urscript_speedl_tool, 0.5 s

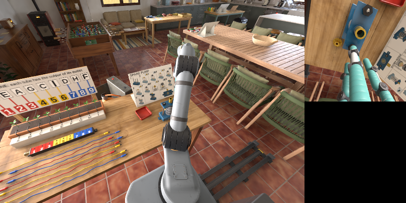R 186 572 680, 0 100 0, -100 0 1, 38. Camera 806, 0 70 71, 100 0 0

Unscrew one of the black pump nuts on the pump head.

speedl(in_tool([0.009, -0.008, 0.110, 0.00, 0.00, 0.00]), a=5)
rq_move(180)
